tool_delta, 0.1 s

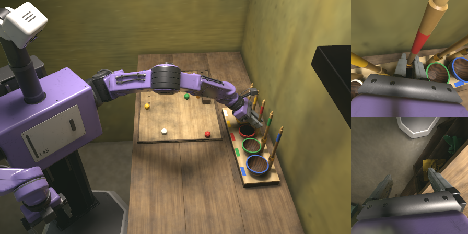R -370 876 442, 0 100 0, 73 0 68, 94. L 349 948 929, 74 64 -19, -25 0 -97, 19. Base. Camera 1058, 0 70 71, 100 0 0

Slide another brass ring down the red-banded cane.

R500500500 L499500501500500500521
